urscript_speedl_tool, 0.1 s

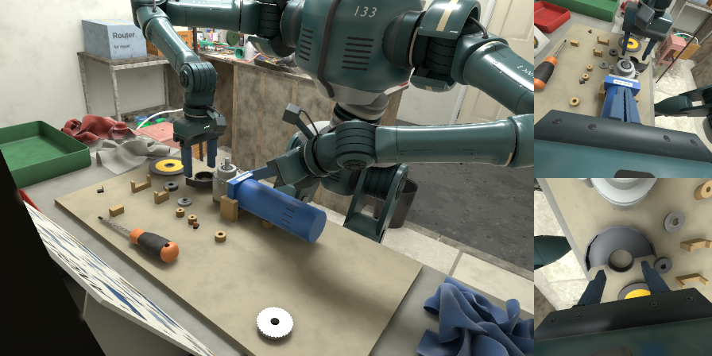R -130 391 763, 0 100 0, -62 0 -78, 62. L 12 321 617, -66 54 51, 61 0 79, 1. Base. Camera 438, 3 47 88, 100 -7 0

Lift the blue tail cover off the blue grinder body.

speedl(in_tool([0.014, -0.006, -0.089, 0.00, 0.00, 0.00]), a=5) # right
rq_move(203) # right
speedl(in_tool([-0.035, -0.003, -0.107, 0.01, -0.15, -0.02]), a=5) # left
rq_move(159) # left
set_base([0.000, 0.000, 0.00])
